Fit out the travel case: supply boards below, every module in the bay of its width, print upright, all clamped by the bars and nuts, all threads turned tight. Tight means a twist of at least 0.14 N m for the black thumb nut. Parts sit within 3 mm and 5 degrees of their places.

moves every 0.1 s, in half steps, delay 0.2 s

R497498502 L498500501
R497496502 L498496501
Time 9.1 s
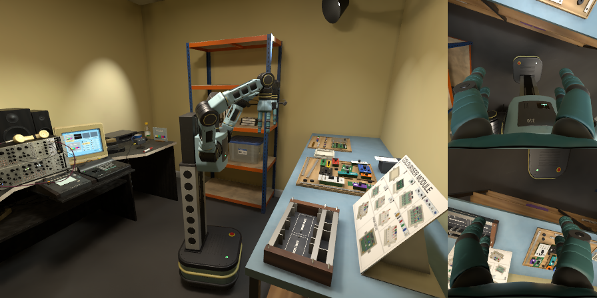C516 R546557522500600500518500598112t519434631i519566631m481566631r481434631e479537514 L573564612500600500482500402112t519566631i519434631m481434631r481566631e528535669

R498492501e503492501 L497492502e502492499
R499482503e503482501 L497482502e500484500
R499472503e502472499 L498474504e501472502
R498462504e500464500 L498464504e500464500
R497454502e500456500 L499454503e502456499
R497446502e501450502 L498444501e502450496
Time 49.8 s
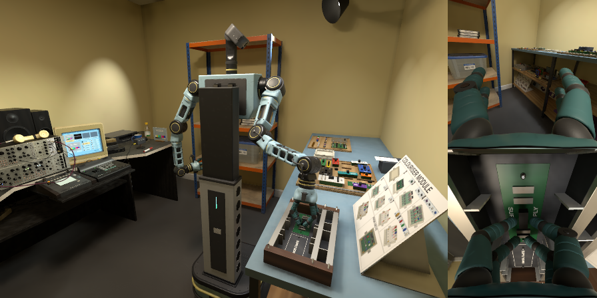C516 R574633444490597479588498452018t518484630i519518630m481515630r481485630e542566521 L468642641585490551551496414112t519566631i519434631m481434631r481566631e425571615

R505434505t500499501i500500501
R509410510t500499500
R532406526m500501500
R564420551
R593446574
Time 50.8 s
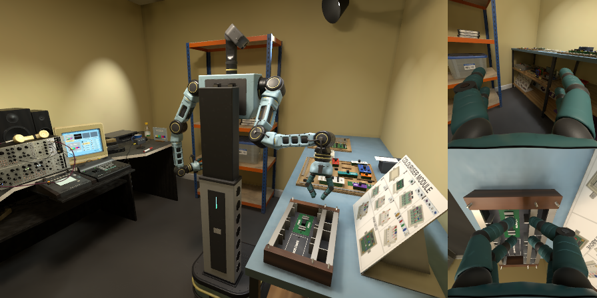C516 R600612465491597478589498455019t518482631i519518631m481518631r481483631e546569524 L468642641585490551551496414112t519566631i519434631m481434631r481566631e425571615

R629496597500474500500
R627498599501468502500
R629500597500458500500
R629504599500450500500
R631508598500440500500
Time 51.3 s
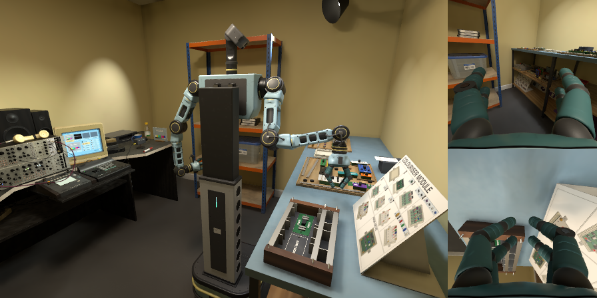C516 R625611484494597476596499473019t518482631i519518631m481518631r481483631e559573525 L468642641585490551551496414112t519566631i519434631m481434631r481566631e425571615

R631512598500430500500
R633516598500418500500
R634520600502408499500
R634524602502400499500
R633526604501394498500
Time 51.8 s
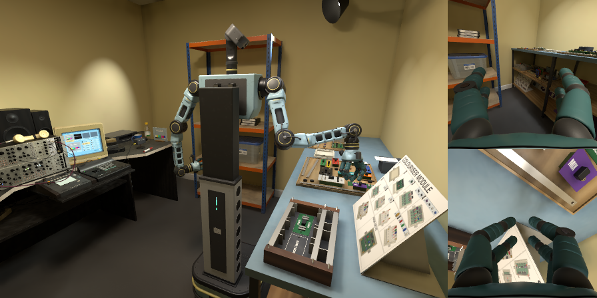C516 R654614504506597476597500525019t518482631i519518631m481518631r481483631e576572524 L468642641585490551551496414112t519566631i519434631m481434631r481566631e425571615

R626528602499396498500
R614530595499404498500
R592532576501420498500
R565534554501442498500
R538530533503464497500
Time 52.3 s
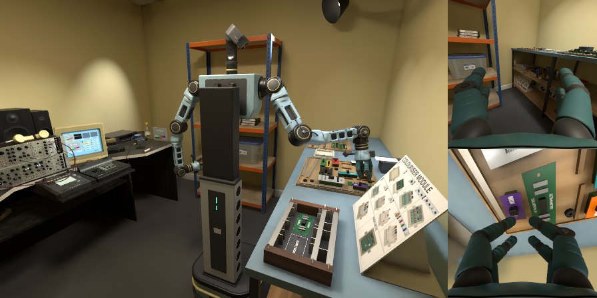C516 R682621526520597485553502584019t518482631i519518631m481518631r481483631e594566525 L468642641585490551551496414112t519566631i519434631m481434631r481566631e425571615

R517518516
R504508507501492498500
hold
hold
hold
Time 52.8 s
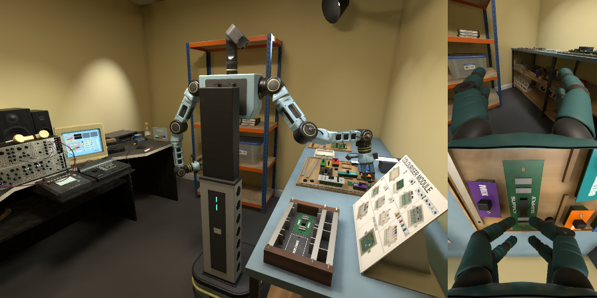C516 R686625529523597488543501590019t518482631i519518631m481518631r481483631e597565526 L468642641585490551551496414112t519566631i519434631m481434631r481566631e425571615

hold
hold
R498500499
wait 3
R496512501
R495524504502502499500
